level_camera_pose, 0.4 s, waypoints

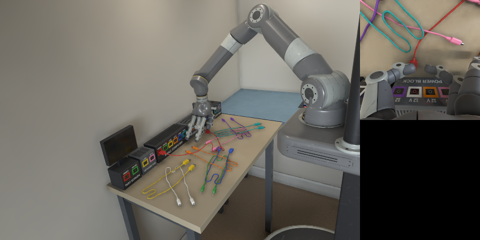R 60 627 1270, 2 100 1, -64 2 -77, 19, tips 0 -22 158, 30 124 157, 0 20 160, -30 125 157. Base. Camera 653, -5 40 92, 99 13 0
R515657568502600501436502423019t500500500i500500500m500500500r500500500 B500500500

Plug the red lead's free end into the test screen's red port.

R515660568502600501436502423020t500500501i500501499
